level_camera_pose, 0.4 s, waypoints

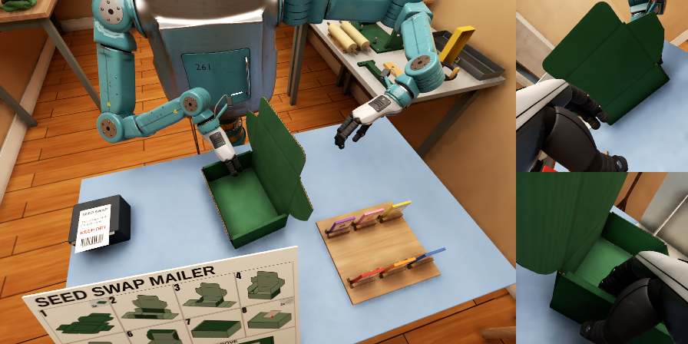R -72 622 465, 23 97 9, 37 0 -93, 33, tips 15 23 125, 21 71 125, 4 71 125. L 245 495 451, -23 97 -12, 84 26 47, 50, tips 15 -14 124, 21 -79 125, 4 -80 125. Base. Camera 667, 0 82 57, 100 0 0
R482656366523597509537500407033t500500500i500500500m500500500 L561624363477597488584526547050t500500500i500500500m500500500 B500500500

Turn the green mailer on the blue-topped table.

R482646366523597509538500407035t500499500i500501500m500501500 L562624363477597488584526547051
